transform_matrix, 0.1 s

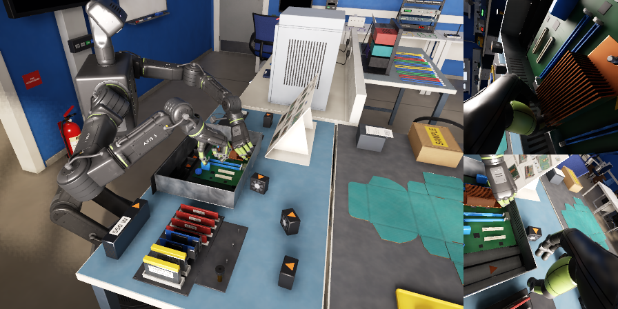R 352 -400 193, 1 0 -100, 97 26 1, 39, tips 15 20 125, 23 74 125, 6 74 125, -10 40 66, -21 40 59. L 528 -181 40, 49 -9 -87, 35 93 11, 0, tips 16 -36 124, 16 -58 126, 6 -45 62, -10 -42 56, -22 -42 51. Base. Camera 225 -1188 745, 19 81 -56, 98 -21 3
right matrix: -0.261 0.965 0.007 0.352 0.965 0.261 0.001 -0.400 -0.001 0.007 -1.000 0.193; gripper: 0.039; thumb: 0.015 0.020 0.125; index: 0.023 0.074 0.125; middle: 0.006 0.074 0.125; ring: -0.010 0.040 0.066; little: -0.021 0.040 0.059
left matrix: -0.799 0.352 0.487 0.528 0.357 0.930 -0.086 -0.181 -0.483 0.105 -0.869 0.040; gripper: 0.000; thumb: 0.016 -0.036 0.124; index: 0.016 -0.058 0.126; middle: 0.006 -0.045 0.062; ring: -0.010 -0.042 0.056; little: -0.022 -0.042 0.051
base: 0.000 0.000 0.000

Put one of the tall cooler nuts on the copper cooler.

right matrix: -0.261 0.965 0.007 0.352 0.965 0.261 0.001 -0.401 -0.001 0.007 -1.000 0.193; index: 0.024 0.073 0.125
left matrix: -0.798 0.353 0.488 0.527 0.358 0.930 -0.087 -0.181 -0.484 0.105 -0.869 0.047; thumb: 0.018 -0.054 0.118; index: 0.019 -0.037 0.118; middle: 0.006 -0.044 0.063; ring: -0.010 -0.043 0.056
